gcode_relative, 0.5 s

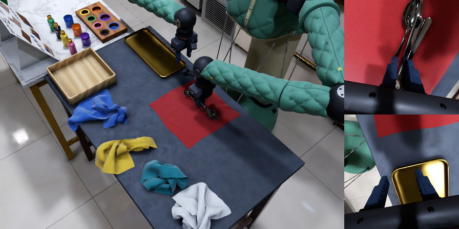R 505 30 90, 0 0 -100, 99 10 0, 49. L 552 245 27, 0 0 -100, -99 -16 0, 16. Base. Camera 1094 902 1104, -30 -50 -81, -86 52 0

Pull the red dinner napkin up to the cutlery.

T2 G91 G1 X-1.7 Y5.2 Z34.2 A0.0 B0.0 C0.0 S18.8
